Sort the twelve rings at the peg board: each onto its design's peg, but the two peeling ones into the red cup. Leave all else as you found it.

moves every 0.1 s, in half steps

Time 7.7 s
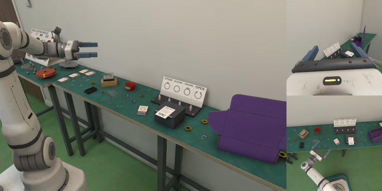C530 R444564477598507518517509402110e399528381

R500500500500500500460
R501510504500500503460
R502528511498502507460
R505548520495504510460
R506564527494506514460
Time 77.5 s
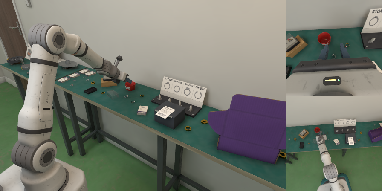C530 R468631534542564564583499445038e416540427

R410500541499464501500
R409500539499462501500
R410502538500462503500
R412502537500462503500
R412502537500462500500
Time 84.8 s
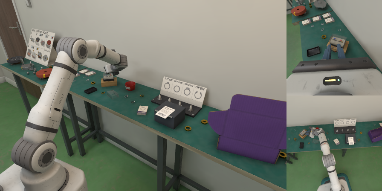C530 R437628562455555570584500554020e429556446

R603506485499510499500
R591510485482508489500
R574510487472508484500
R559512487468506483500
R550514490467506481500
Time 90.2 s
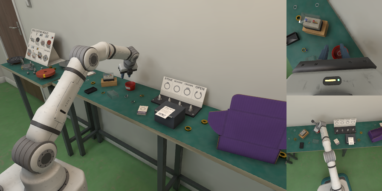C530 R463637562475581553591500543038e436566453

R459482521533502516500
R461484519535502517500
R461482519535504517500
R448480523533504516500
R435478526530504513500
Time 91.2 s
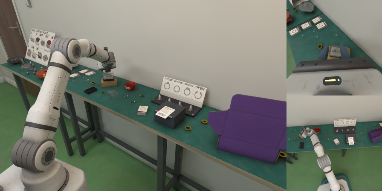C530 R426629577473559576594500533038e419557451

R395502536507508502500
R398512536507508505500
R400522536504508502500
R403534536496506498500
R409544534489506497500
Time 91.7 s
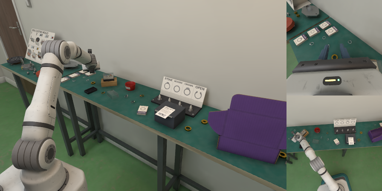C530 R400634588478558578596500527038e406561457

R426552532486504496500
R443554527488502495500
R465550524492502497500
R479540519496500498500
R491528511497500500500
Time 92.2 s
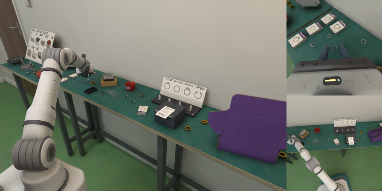C530 R389647594481565573597500526038e399571466

R497516506
R500504503
R500502500
hold
hold
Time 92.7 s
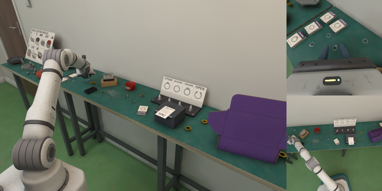C530 R388648595481565573597500525038e399573467

R498506507500500500494
R496512514
R493522517
R495524515
R497526511
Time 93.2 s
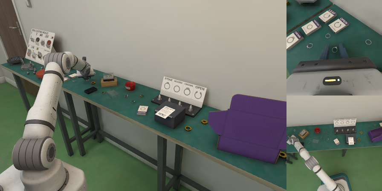C530 R388653598481565573597500525032e398578470

R500524506
R500518500
R500510500
R500508500
hold
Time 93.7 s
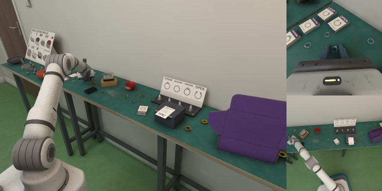C530 R388656599481565574597500525032e398580471

hold
R500508500500500500497
hold
R500508500497500500497
R500508500497500500500
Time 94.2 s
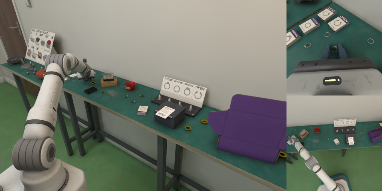C530 R388656599481565574597500525027e398580471

R500508500499500501497
hold
R497508500499500499497
hold
R497508500499500501497
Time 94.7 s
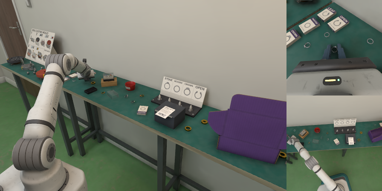C530 R388656599481565574597499525021e398580471

hold
hold
hold
R499488499
R500466497497498500500
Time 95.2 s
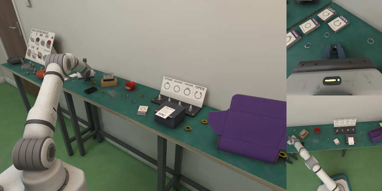C530 R388655599481565573597500525020e398580471

R508440485499492501500
R520432468500488503500
R534426451504484504500
R544426439510486505500
R561434434511500503500
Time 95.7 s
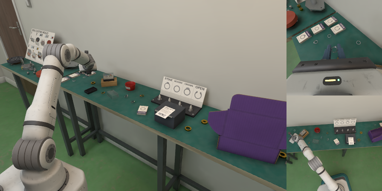C530 R395637587472561574594501535020e404566461

R573448434507514502500
R575466437501528499500
R578480440500536497500
R577490444497538497500
R581494446496540498500
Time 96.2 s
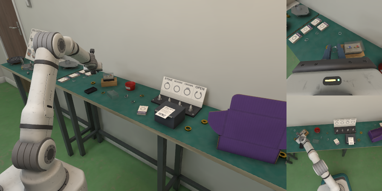C530 R413630572491560579599500511020e407550445

R586496444497540497500
R591498440499540499500
R597500437499538501500
R601502436499538501500
R601504436500538500500
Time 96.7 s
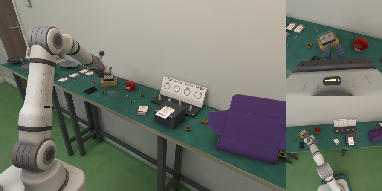C530 R440629554521562576596501473020e409543435

R601506436501540499500
R603508434501538499500
R603508434501538499500
R604510436501536499500
R602510437502536496500
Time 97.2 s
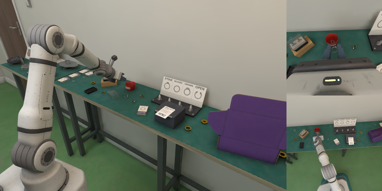C530 R466631537546560566582501442020e414540429

R602510437502534496500
R602512437500534497500
R604512439501532499500
R602512440501532499500
R601514441501532499500
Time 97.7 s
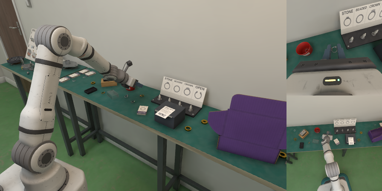C530 R493634520564558550561501421020e421541427

R598516447500530497500
R586520461500524497500
R572522475500518497500
R553524490500512500500
R538522501500506500500
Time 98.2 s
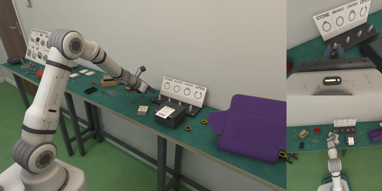C530 R512640512572558538547500412020e429545430

R521514503
R508506503
hold
hold
hold
R508500503
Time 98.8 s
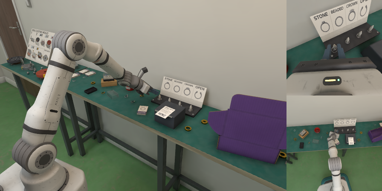C530 R514641512573557538547500411020e431547432

R517500509
R523502514
R523502514
R521510511
R515516508
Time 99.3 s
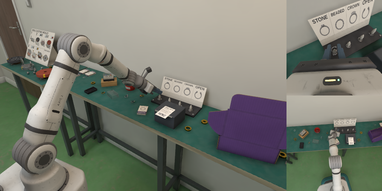C530 R519642515572557538546500411020e435550434

R507524505
R501528501
R500528500
R500528500
R500524500
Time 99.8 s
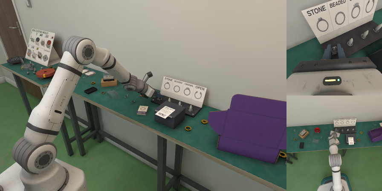C530 R520650516572557538547500411020e437554437

R500516500
R500508500
hold
hold
hold
R499500499500500500518
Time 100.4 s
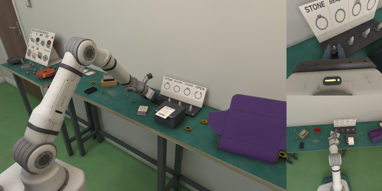C530 R520651516573557538547500411020e438555438

hold
hold
R500498500
hold
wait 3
R496488498
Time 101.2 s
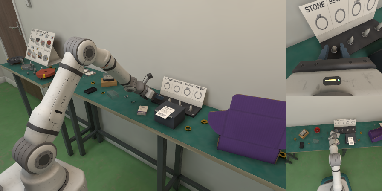C530 R520651516573557538547500411038e438555438

R489474494
R476458492
R462452491
R439456493499498501500
R417464497499496501500
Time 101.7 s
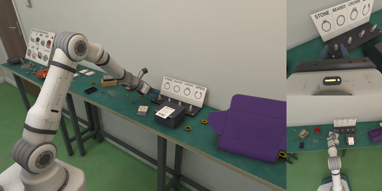C530 R514643514572557538547500412038e431548433

R399476502499496501500
R391484504500494503500
R389488506500494503500
R391488504499494501500
R389490506499494501500
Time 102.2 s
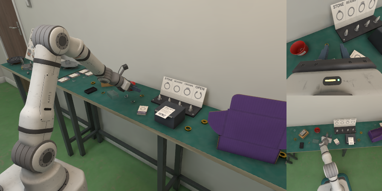C530 R484637516569559542551500414038e417540428

R389490506499494501500
R389490506499494501500
R388490507499494501500
R388492507500494503500
R389492506500494503500
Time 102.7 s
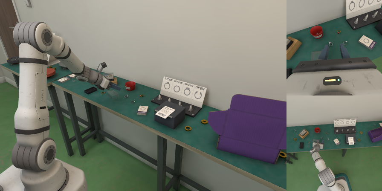C530 R454634518566560545556500417038e404537424

R389492506499494501500
R389492508499494501500
R389490508500494500500
R389490506500494500500
R389490506500494500500
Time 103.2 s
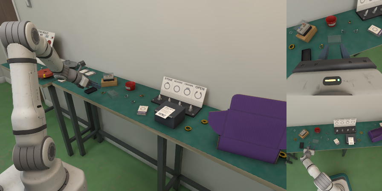C530 R428632520564560547560500420038e394536423

R389492506499494501500
R389492506499494501500
R391490507500494500500
R403492506
R418494504500496500500
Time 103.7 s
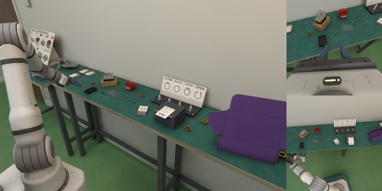C530 R396630523561561550564500423038e384538424

R436492504
R453492502501498501500
R474496502
hold
hold
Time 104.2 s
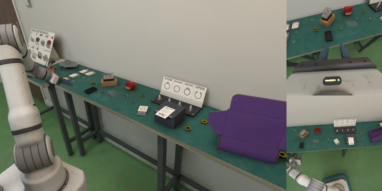C530 R386628524560561552565500424038e380539424

hold
B502500497
B510500489
B520500476
R504504504 B529499460
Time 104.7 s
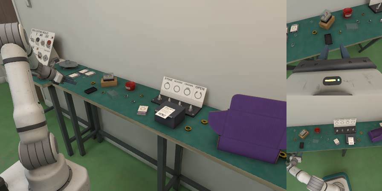C530 R392628529562561550563500422038e383539428

B537499446
R503500500 B544497433
B549497426
B550496420
B549494419
